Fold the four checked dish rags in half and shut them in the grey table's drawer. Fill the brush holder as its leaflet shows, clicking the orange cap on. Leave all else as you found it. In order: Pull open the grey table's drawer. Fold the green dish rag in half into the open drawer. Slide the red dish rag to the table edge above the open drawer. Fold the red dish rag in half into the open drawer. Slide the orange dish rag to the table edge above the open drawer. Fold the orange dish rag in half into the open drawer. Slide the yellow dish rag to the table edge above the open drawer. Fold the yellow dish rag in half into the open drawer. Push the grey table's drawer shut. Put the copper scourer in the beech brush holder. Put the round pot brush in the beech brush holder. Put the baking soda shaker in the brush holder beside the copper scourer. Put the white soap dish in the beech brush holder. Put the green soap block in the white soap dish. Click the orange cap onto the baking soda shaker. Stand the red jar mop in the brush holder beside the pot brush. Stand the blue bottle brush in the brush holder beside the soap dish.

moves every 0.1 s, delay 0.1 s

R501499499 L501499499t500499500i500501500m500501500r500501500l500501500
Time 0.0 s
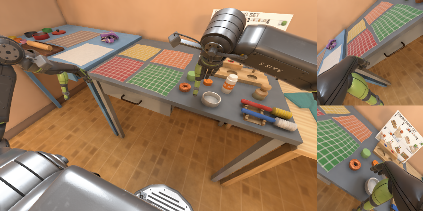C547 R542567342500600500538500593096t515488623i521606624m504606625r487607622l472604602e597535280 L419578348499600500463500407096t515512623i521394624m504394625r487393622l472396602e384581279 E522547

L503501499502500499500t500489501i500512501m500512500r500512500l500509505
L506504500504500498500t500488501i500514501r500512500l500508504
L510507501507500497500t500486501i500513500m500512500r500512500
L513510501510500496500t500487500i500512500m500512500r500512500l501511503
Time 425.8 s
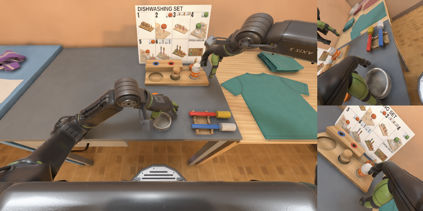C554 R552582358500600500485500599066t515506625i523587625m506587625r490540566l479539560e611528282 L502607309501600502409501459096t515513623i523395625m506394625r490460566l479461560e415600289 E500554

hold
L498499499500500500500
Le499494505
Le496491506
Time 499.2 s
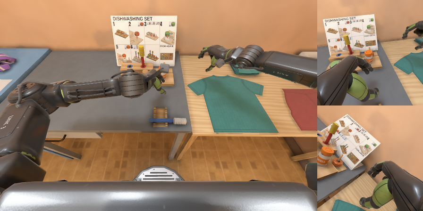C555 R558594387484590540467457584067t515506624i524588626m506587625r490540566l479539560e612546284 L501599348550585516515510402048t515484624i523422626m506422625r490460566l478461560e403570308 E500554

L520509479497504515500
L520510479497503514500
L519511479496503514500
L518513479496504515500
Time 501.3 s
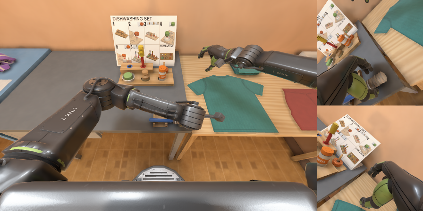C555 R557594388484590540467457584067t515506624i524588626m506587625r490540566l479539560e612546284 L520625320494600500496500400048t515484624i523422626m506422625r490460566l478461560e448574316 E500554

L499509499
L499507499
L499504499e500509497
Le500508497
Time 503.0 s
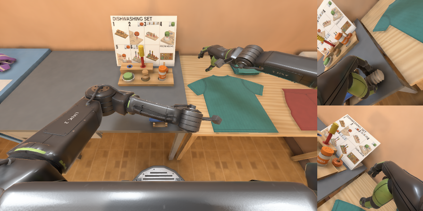C555 R557594388484590540467457584067t515506624i524588626m506587625r490540566l479539560e612546284 L520629321494600500496500400026t515474624i524433625m506433625r490460563l479460556e447579314 E500554

Lr500500497l500500498
hold
Lt503474492r500499497l500499498
L499498499
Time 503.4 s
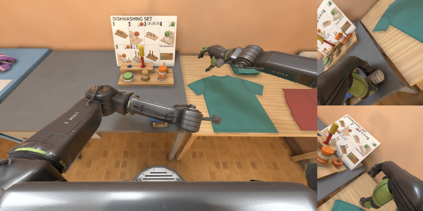C555 R557594388484590540467457584067t515506624i524588626m506587625r490540566l479539560e612546284 L520629321494600500496500400025t515474624i524434626m507434625r490460559l479460554e447579314 E500554

L499496499
L499492499r500499498l500499499
L499489499
L499487499
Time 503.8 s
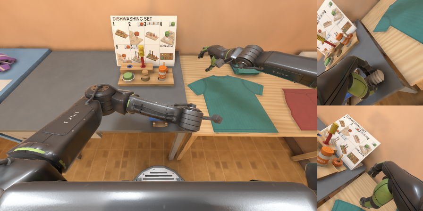C555 R557594388484590540467457584067t515506624i524588626m506587625r490540566l479539560e612546284 L520627320494600500497500400026t515474624i524434626m507434625r490459557l478459552e447578314 E500554

L500486499r499498499l500499499
L500486499
L499486499
L499488499
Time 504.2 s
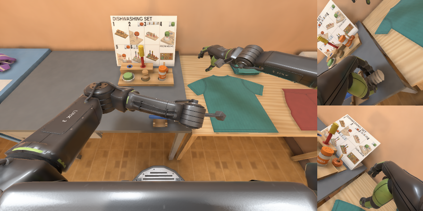C555 R557594388484590540467457584067t515506624i524588626m506587625r490540566l479539560e612546284 L520622320494600500496500400026t515474624i524434626m507434625r490457556l478458551e448576315 E500554

L499491499
L499494499
hold
hold
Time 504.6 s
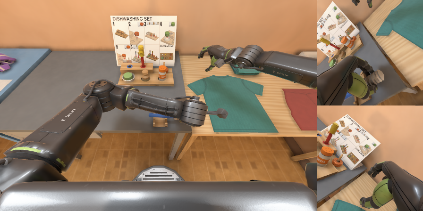C555 R557594388484590540467457584067t515506624i524588626m506587625r490540566l479539560e612546284 L520619320494600500496500400026t515474624i524434626m507434625r490457556l478458551e448575315 E500554

hold
L496494501501499498500e495492503
L494489503502498495500e489487505
L491484505502498492500e483485505
L489481506502498490500e477488504
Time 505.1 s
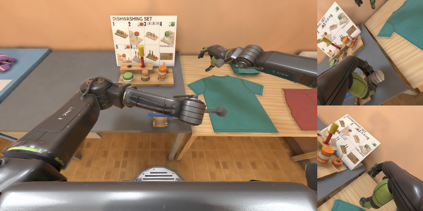C555 R562593386484590540466457583067t515506624i524588626m506587625r490540566l479539560e618545284 L525615319498600501499501400025t515474624i524434626m507434625r490457556l478458551e451570313 E500554

L486479508503497489500
L485478510503497488500
L484478511503497488500
L484479512503497487500
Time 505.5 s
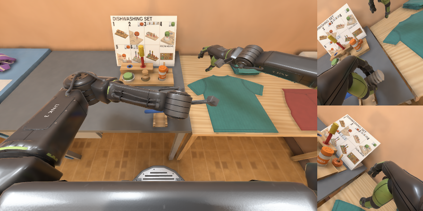C555 R557594387484590540467457584067t515506624i524588626m506587625r490540566l479539560e612546284 L515608325514599505502505400025t515474624i524434626m507434625r490457556l478458551e435569317 E500554

L483480512503497487500
L483481512503497488500t504474492
L482481514503497488500
L482482515503497487500
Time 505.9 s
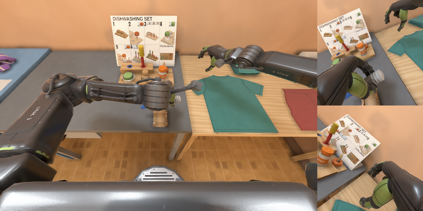C555 R557594387484590540467457584067t515506624i524588626m506587625r490540566l479539560e612546284 L509600331532594510508508401025t515474624i524434626m507434625r490457556l478458551e421569315 E500554

L481483516503497487500
L480484516503496487500
L479484517504496487500
L479484518504497487500
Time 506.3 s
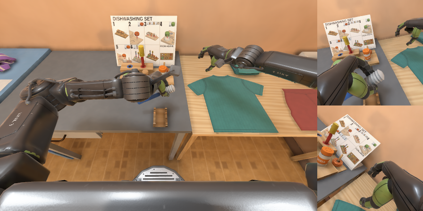C555 R558594387484590540467457584067t515506624i524588626m506587625r490540566l479539560e612546284 L502593339548586515514510401025t515474624i524434626m507434625r490457556l478458551e408571311 E500554

L479485518503497488500
L479486518503497487500
L480487519503497487500
L480489520503497487500
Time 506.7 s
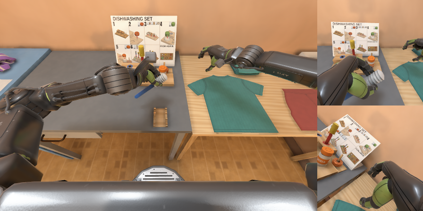C555 R558594387484590540467457584067t515506624i524588626m506587625r490540566l479539560e612546284 L494586348562575522521511403025t515474624i524434626m507434625r490457556l478458551e396573303 E500554

L480489519504497487500
L480490519504496487500
L480490519503496487500
L481491520503497487500
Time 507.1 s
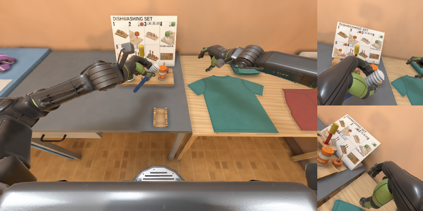C555 R558594387484590540467457584067t515506624i524588626m506587625r490540566l479539560e612546284 L487581357574561528527511404025t515474624i524434626m507434625r490457556l478458551e388576296 E500554

L481491520503497488500
L481491521503497488500
L482491521504497487500e494505491
L481492521504496487500
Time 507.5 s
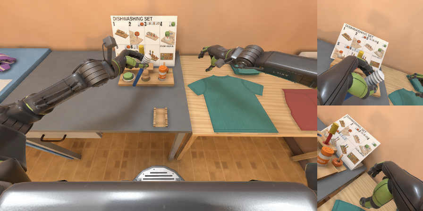C555 R558594388484590540467457584067t515506624i524588626m506587625r490540566l479539560e612546284 L479577366583545533533508406025t515474624i524434626m507434625r490457556l478458551e384578291 E500554

L481493522503496487500
L482495522503497487500
L481495523503497487500t503474491m499511496
L481496523503496488500
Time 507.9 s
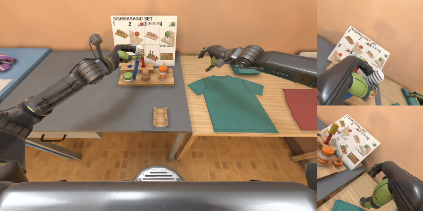C555 R558594388484590540467457584067t515506624i524588626m506587625r490540566l479539560e612546284 L472574377588527539539506408025t515474624i524434626m507434625r490457556l478458551e383582288 E500554

L481497525503497489500
L482499525503498491500
L481499526502498493500
L480499527501497494500
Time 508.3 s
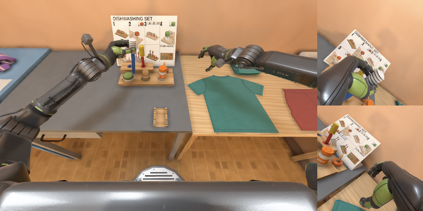C555 R558594387484590540467457584067t515506624i524588626m506587625r490540566l479539560e612546284 L464573388590511543543503410025t515474624i524434626m507434625r490457556l478458551e385586288 E500554

L481498529502498494500
L482498529502498494500
L482500530501498496500
L484502529500499497500
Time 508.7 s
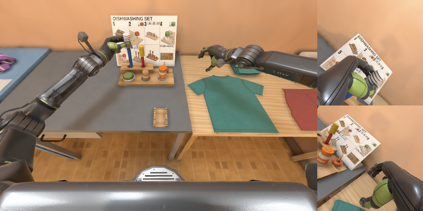C555 R558594387484590540467457584067t515506624i524588626m506587625r490540566l479539560e612546284 L456572401589502545545500411025t515474624i524434626m507434625r490457556l478458551e388584292 E500554

L485505530
L486509530
L489512524
L492514516
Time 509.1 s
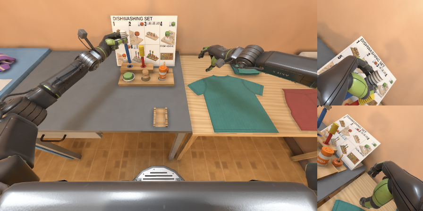C555 R558594387484590540467457584067t515506624i524588626m506587625r490540566l479539560e613546284 L451575415589500546546499411025t515474624i524434626m507434625r490457556l478458551e392575300 E500554

L495515509500499500500
L497513504
L498509500
L500503499
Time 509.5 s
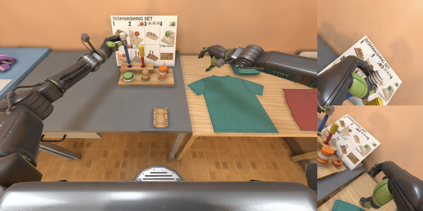C555 R558594387484590540467457584067t515506624i524588626m506587625r490540566l479539560e612546284 L448582420589500546546499411025t515474624i524434626m507434625r490457556l478458551e397574303 E500554

hold
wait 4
L500498498
hold
hold
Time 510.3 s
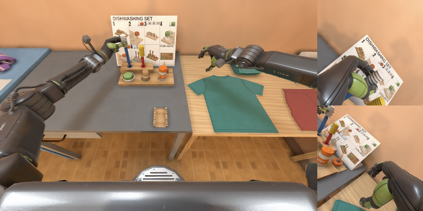C555 R558594387484590540467457584067t515506624i524588626m506587625r490540566l479539560e613546284 L448583420589500546546499411025t515474624i524434626m507434625r490457556l478458551e397574304 E500554

hold
L500500498
L501502498501501500500
L501504498
L500504499
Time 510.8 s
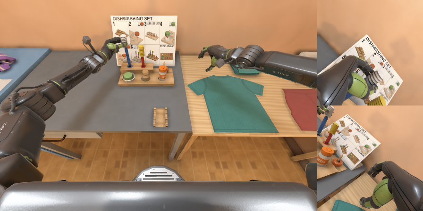C555 R558594387484590540467457584067t515506624i524588626m506587625r490540566l479539560e613546284 L448584420589500546546500411025t515474624i524434626m507434625r490457556l478458551e398575304 E500554

L500504499
L500504498
L500505498
L500504498
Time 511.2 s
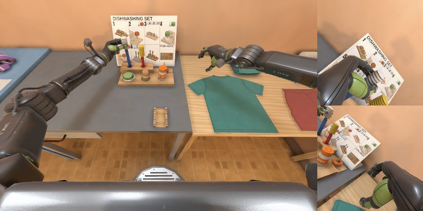C555 R558594387484590540467457584067t515506624i524588626m506587625r490540566l479539560e612546284 L448586420589500546546500411025t515474624i524434626m507434625r490457556l478458551e398575304 E500554

L500504499e505505501
L500504499
L500504498
L500503498
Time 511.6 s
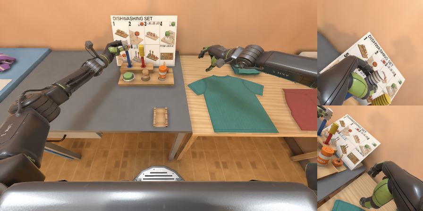C555 R558594387484590540467457584067t515506624i524588626m506587625r490540566l479539560e613546284 L448588420589500546546500411025t515474624i524434626m507434625r490457556l478458551e400577304 E500554

L500504499
L500504499
L499504498
L499504498
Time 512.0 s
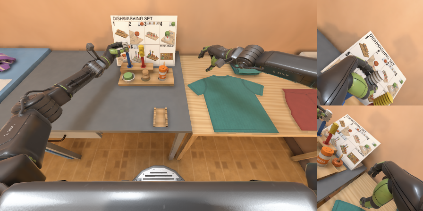C555 R558594387484590540467457584067t515506624i524588626m506587625r490540566l479539560e613546284 L448591420589500546546500411025t515474624i524434626m507434625r490457556l478458551e400579304 E500554

L500504499
L500504499
L500504498
L500505498
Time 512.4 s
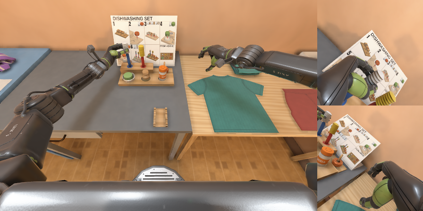C555 R558594387484590540467457584067t515506624i524588626m506587625r490540566l479539560e613546284 L448593420589500546546500411025t515474624i524434626m507434625r490457556l478458551e401579304 E500554

L500504498t502475492i498516495
L500504498
L500504499
L500504499
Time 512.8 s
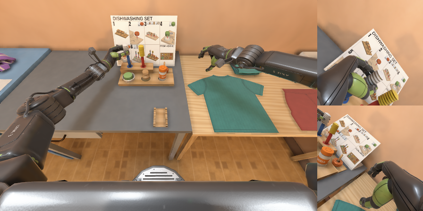C555 R558594387484590540467457584067t515506624i524588626m506587625r490540566l479539560e612546284 L448595420589500546546500411025t515474624i525434626m507433625r490457556l478458551e402581304 E500554

L500504499
L500504498
L500503498
L500499499
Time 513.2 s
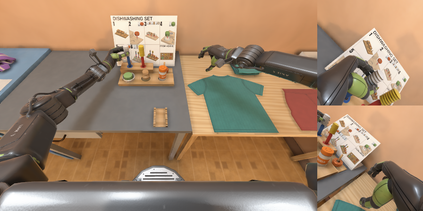C555 R558594387484590540467457584067t515506624i524588626m506587625r490540566l479539560e612546284 L448597420589499546546500411025t515474624i525434626m507434625r490457556l478458551e403581304 E500554

L500498499
hold
hold
hold
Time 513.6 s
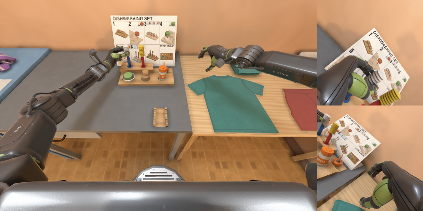C555 R558594387484590540467457584067t515506624i524588626m506587625r490540566l479539560e612546284 L448597420589500546546500411025t515474624i525434626m507434625r490457556l478458551e403581304 E500554

hold
Lt503477493i497514496m499511496
Lt501489498i499506499m500505499
Lt500501500i500499500m500499500
Lt500502500i501498500m500498500
L500499498t500504500i500496500m500496500
Lt500512499i500486499m500487499r500501502l500501501
Li499487499r500502506l501502505
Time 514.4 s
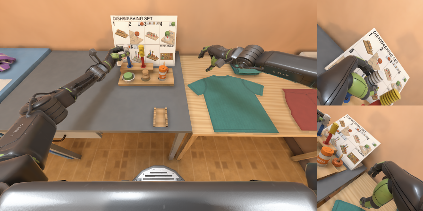C555 R558594387484590540467457584067t515506624i524588626m506587625r490540566l479539560e612546284 L448597420589500546546500411031t515477624i525431626m507431626r490457556l478458551e403581304 E500554

Lt500507500i499492499r500501504l501503505
Lm499498500r501503504l500501504
Lr500502504l500500503
Lt500499500
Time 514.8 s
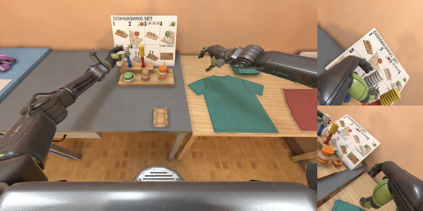C555 R558594387484590540467457584067t515506624i524588626m506587625r490540566l479539560e612546284 L448597420589500546546500411054t515488624i524419625m507419625r490459561l478461556e403581304 E500554

Lr500500502
Li500501500r500500502l501500501
Lr500499502
Ll500500501
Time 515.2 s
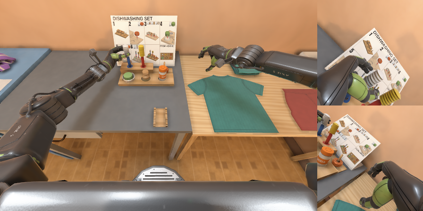C555 R558594387484590540467457584067t515506624i524588626m506587625r490540566l479539560e612546284 L448597420589500546546500411053t515487624i524419625m506419625r490461565l478460558e403581304 E500554

Ll500501501
hold
L497498497t500507500i500493500m500493500
L491498495
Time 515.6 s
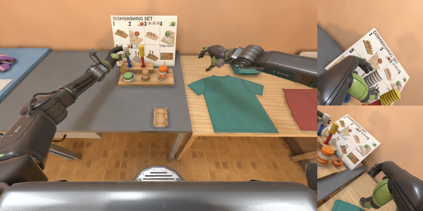C555 R558594387484590540467457584067t515506624i524588626m506587625r490540566l479539560e612546284 L448597420589500546546500411052t515487624i524420625m506419625r490460566l478461559e403581304 E500554

L486498492500500501500
L483497488
L483495483
L483492478
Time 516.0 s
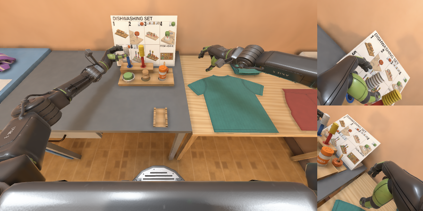C555 R558594387484590540467457584067t515506624i524588626m506587625r490540566l479539560e612546284 L443596417589500546546500411066t515494624i524413625m506413625r490460566l478461559e398581301 E500554

L485489475500500502500
L487488474499501505500
L488486473498502506500
L489486473498502507500
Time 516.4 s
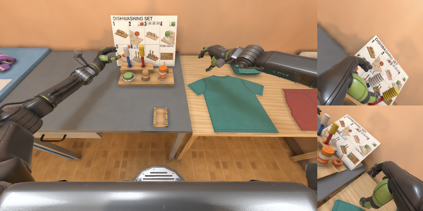C555 R558594387484590540467457584067t515506624i524588626m506587625r490540566l479539560e613546284 L437593408589504546546501411066t515494624i524413625m506412625r490460566l478461559e386580292 E500554

L490487473498502507500
L491486474499502507500
L491488473499503507500
L492489472498503509500
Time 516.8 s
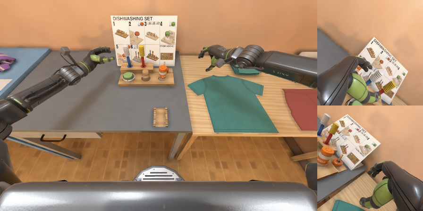C555 R558594387484590540467457584067t515506624i524588626m506587625r490540566l479539560e613546284 L432588397589514543543503410066t515494624i524413625m506412625r490460566l478461559e375572283 E500554

L492490472498503510500
L492490472497503511500
L493492473497503511500
L494493474498503510500
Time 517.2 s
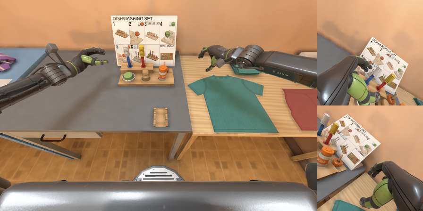C555 R558594387484590540467457584067t515506624i524588626m506587625r490540566l479539560e613546284 L428584385588528539539506408066t515494624i524413625m506412625r490460566l478461559e368559275 E500554

L494495474498503510500
L495495475497503510500
L496495477497503509500
L496496482498502507500
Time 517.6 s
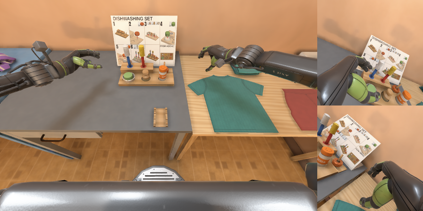C555 R558594388484590540467457584067t515506624i524588626m506587625r490540566l479539560e613546284 L425582375584542535534509407066t515494624i524413625m506412625r490460566l478461559e365546267 E500554

L497498487499501505500
L499499493499501503500
L500499497
hold
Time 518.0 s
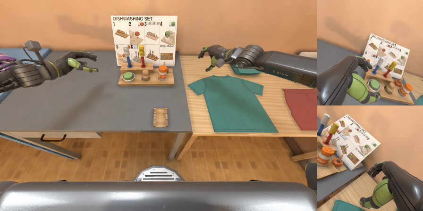C555 R558594388484590540467457584067t515506624i524588626m506587625r490540566l479539560e613546285 L423582369581549533532510406066t515494624i524413625m506412625r490460566l478461559e364539264 E500554

hold
hold
hold
hold
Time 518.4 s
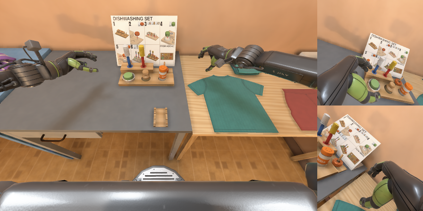C555 R558594388484590540467457584067t515506624i524588626m506587625r490540566l479539560e613546284 L423582369581549532532509406066t515494624i524413625m506412625r490460566l478461559e364538264 E500554

hold
hold
hold
hold
